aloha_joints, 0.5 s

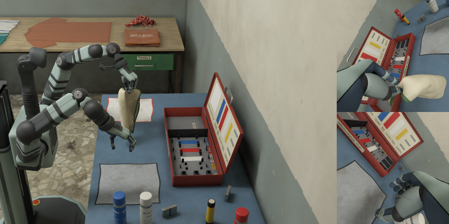R joints 170 36 38 76 77 -38 -61, 470 -342 210, 0 1 -100, 100 0 0, 53, tips 12 7 104, 18 72 106, 3 73 105, -11 73 102. L joints 159 2 48 56 46 -64 -45, 498 16 263, 0 -1 -100, -82 58 0, 0, tips 10 -30 105, 15 -40 105, 5 -38 52, -8 -36 46. Torso joints 455. Base. Camera 528 -1606 1132, 8 85 -52, 100 -8 3
[2.782, 0.029, 0.830, 0.986, 0.809, -1.116, -0.790, 0.00, 0.010, -0.030, 0.105, 0.015, -0.040, 0.105, 0.005, -0.038, 0.052, -0.008, -0.036, 0.046, 2.969, 0.631, 0.671, 1.328, 1.342, -0.666, -1.069, 0.66, 0.012, 0.007, 0.104, 0.018, 0.072, 0.106, 0.003, 0.073, 0.105, -0.011, 0.073, 0.102, 0.455, 0.000, 0.000, 0.000]

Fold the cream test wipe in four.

[2.782, 0.034, 0.829, 0.990, 0.808, -1.114, -0.792, 0.00, 0.018, -0.069, 0.082, 0.022, -0.007, 0.079, 0.005, -0.038, 0.052, -0.008, -0.036, 0.046, 2.970, 0.631, 0.671, 1.329, 1.342, -0.666, -1.068, 0.66, 0.013, 0.007, 0.105, 0.018, 0.072, 0.106, 0.003, 0.073, 0.105, -0.011, 0.072, 0.102, 0.455, 0.000, 0.000, 0.000]
